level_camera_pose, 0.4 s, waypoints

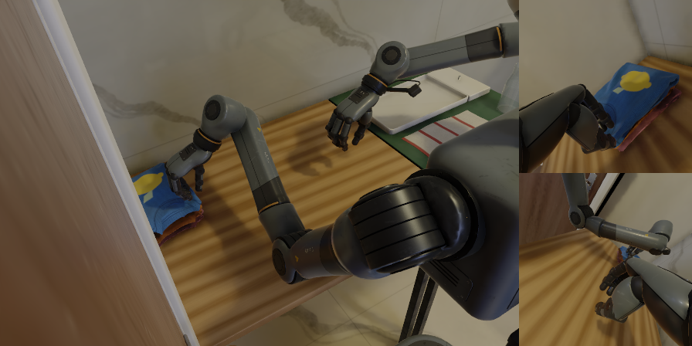R 166 651 826, -13 99 -7, -85 -15 -50, 23, tips 17 27 124, 25 66 125, 6 66 125, -14 67 121. L -244 673 720, -9 100 -2, 89 9 44, 11, tips 12 -17 124, 23 -43 122, 6 -46 124, -13 -48 121. Base. Camera 766, -6 66 75, 100 10 0
R541663456487599493415485450023t500500500i500500500m500500500r500500500 L439668430491600498589509544011t500500500i500500500m500500500r500500500 B500500500

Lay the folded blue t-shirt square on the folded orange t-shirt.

L429659426494600501600506504011
